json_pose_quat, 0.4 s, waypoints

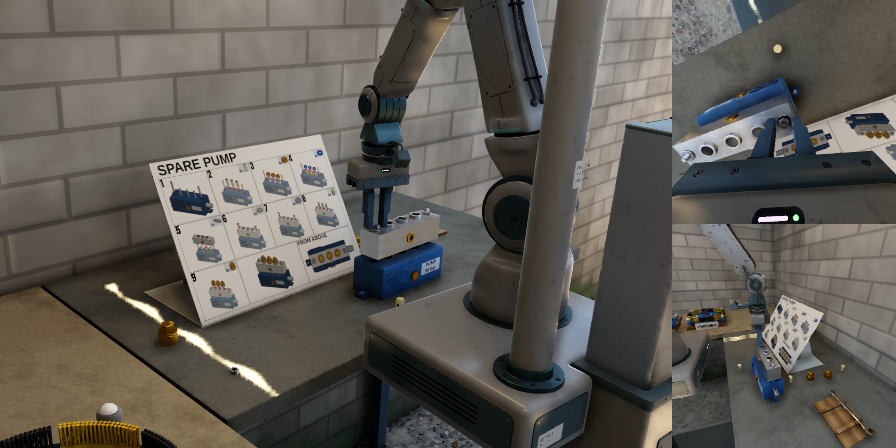R 409 -10 151, 0 0 -100, 17 98 0, 21. Base. Camera -537 845 587, 74 -59 -33, -61 -79 4
{"arm": {"position": [0.409, -0.010, 0.151], "rotation": [0.001, 0.087, 0.996, -0.002], "gripper": 0.021}, "base": [0.000, 0.000, 0.000]}

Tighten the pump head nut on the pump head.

{"arm": {"position": [0.410, -0.011, 0.151], "rotation": [0.001, -0.392, 0.920, -0.001]}}
